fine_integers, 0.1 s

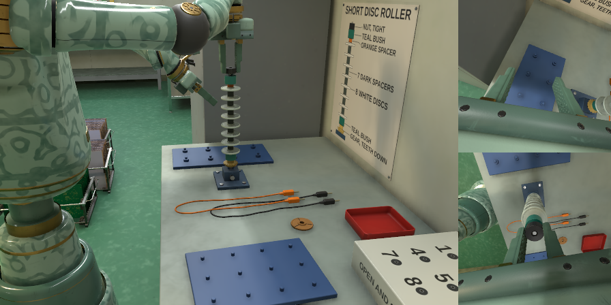R 519 44 327, 1 0 -100, 100 -6 1, 27. L 514 256 195, 72 2 -69, 3 -100 1, 63. Base. Camera 211 -945 501, 27 89 -37, 96 -29 0
51874,4393,32655,22789,21459,83,2691,51439,25586,19472,-28847,-452,-12282,6295,0,0,0

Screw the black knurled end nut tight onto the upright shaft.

51739,4476,32699,23574,20602,72,2205,51383,25590,19499,-28844,-452,-12291,6295,-3,4,-1
